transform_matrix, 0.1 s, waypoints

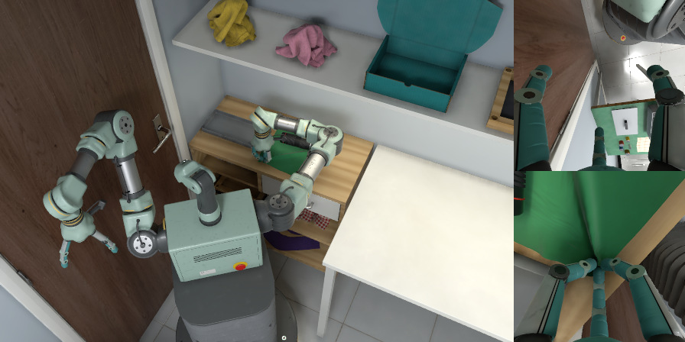R 484 -250 15, 0 0 -100, -77 64 0, 5, tips 0 -14 147, 10 5 147, -7 3 147. L 15 370 345, 3 6 -100, -37 -93 -7, 142, tips 0 82 147, 71 -41 147, -71 -41 147. Base. Camera -791 -39 1579, 61 -9 -79, -20 -98 -5
right matrix: -0.637 -0.771 0.001 0.484 -0.771 0.637 0.001 -0.250 -0.001 0.001 -1.000 0.015; gripper: 0.005; thumb: 0.000 -0.014 0.147; index: 0.010 0.005 0.147; middle: -0.007 0.003 0.147
left matrix: 0.930 -0.367 0.032 0.015 -0.368 -0.928 0.061 0.370 0.007 -0.068 -0.998 0.345; gripper: 0.142; thumb: 0.000 0.082 0.147; index: 0.071 -0.041 0.147; middle: -0.071 -0.041 0.147
base: 0.000 0.000 0.000

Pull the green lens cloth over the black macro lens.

right matrix: -0.626 -0.780 0.000 0.485 -0.780 0.626 -0.002 -0.252 0.002 -0.001 -1.000 0.020; gripper: 0.000; thumb: 0.000 -0.010 0.145; index: 0.006 0.003 0.144; middle: -0.002 0.001 0.144
left matrix: 0.932 -0.362 0.036 0.016 -0.363 -0.930 0.059 0.369 0.012 -0.069 -0.998 0.345
